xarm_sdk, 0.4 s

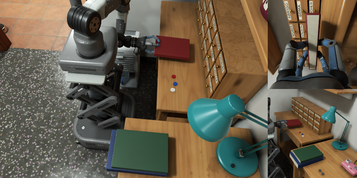R 348 202 58, 100 -7 0, 5 71 -70, 31, tips 0 -20 122, 24 0 122, 0 24 121, -21 0 121. Camera 293 -665 883, -6 55 -83, 100 10 0
arm.set_servo_cartesian([347.8, 202.0, 58.4, -90.3, 45.3, -94.1])
arm.set_gripper_position(209)
arm.move_thumb(0.0, -20.1, 122.1)
arm.move_index(24.3, 0.0, 121.8)
arm.move_middle(0.0, 24.3, 121.5)
arm.move_ring(-20.6, 0.0, 121.3)

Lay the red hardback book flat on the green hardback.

arm.set_servo_cartesian([371.3, 152.9, 67.5, -89.6, 45.0, -106.4])
arm.set_gripper_position(107)
arm.move_thumb(0.0, -0.1, 110.5)
arm.move_index(-4.7, -2.0, 105.8)
arm.move_middle(1.0, -3.7, 106.5)
arm.move_ring(5.4, -2.0, 106.3)
